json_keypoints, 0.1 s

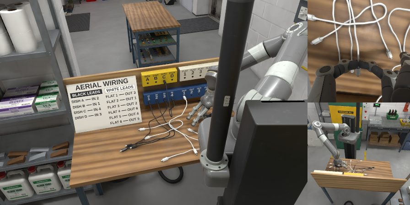R 484 68 63, -1 2 -100, -36 93 2, 0, tips 0 -13 159, 30 117 163, 0 9 161, -30 116 164. Base. Camera -558 301 944, 80 7 -59, 5 -100 -4
{"arm": {"points": [484.3, 66.6, 183.1, 487.3, 59.1, 63.0, 480.0, 77.8, 63.3], "thumb": [0.0, -12.9, 158.6], "index": [30.3, 116.6, 163.2], "middle": [0.0, 8.5, 160.7], "ring": [-30.3, 116.2, 163.9]}, "base": [0.0, 0.0, 0.000]}

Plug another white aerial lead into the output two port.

{"arm": {"points": [485.1, 60.2, 229.0, 486.2, 58.8, 108.6, 479.1, 77.4, 110.0], "thumb": [0.0, -9.6, 156.3], "index": [30.3, 116.0, 163.6], "middle": [0.0, 2.4, 157.3], "ring": [-30.3, 115.8, 164.2]}}
